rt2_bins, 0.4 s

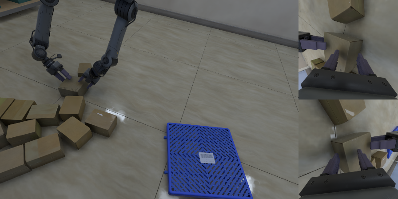R 163 -172 84, -14 63 -77, -17 75 64, 56. L 134 -44 84, 14 -63 -77, -17 75 -64, 56. Base. Camera 728 643 835, -65 -23 -72, -43 90 9

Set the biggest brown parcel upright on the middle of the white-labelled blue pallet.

0 145 129 128 128 128 130 103 144 129 128 128 128 129 103 128 128 128
